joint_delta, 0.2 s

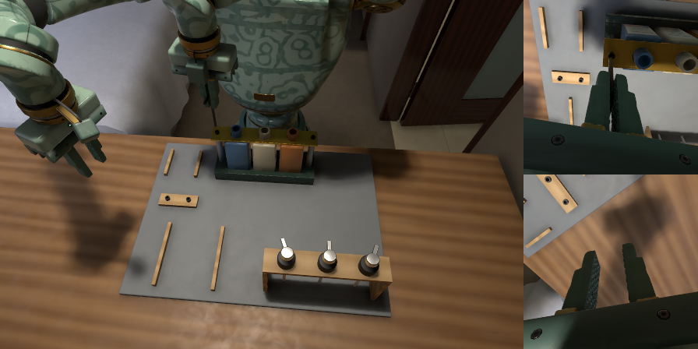R joints 107 38 -81 84 140 -130 -160, 562 -230 245, 1 -1 -100, 96 -27 1, 25. L joints 140 -3 -110 100 151 -78 105, 368 -72 231, 0 0 -100, 7 100 0, 4. Torso joints 269. Base. Camera 853 119 695, -57 -11 -82, -17 99 -1

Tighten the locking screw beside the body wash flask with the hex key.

R500500500500499500500500 L490501499502489503488496
